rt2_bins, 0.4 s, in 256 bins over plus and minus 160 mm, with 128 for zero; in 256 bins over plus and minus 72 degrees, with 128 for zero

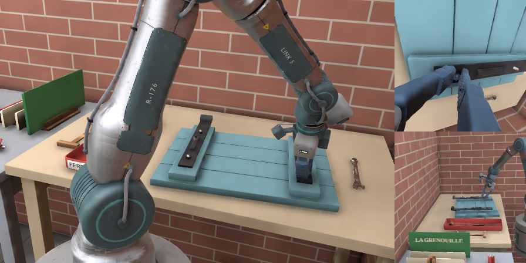R 416 -333 57, 36 -6 -93, 92 -14 37, 12. Base. Camera -460 -280 518, 88 23 -41, 27 -96 4

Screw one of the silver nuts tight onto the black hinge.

0 127 126 128 128 128 87 226 128 128 128
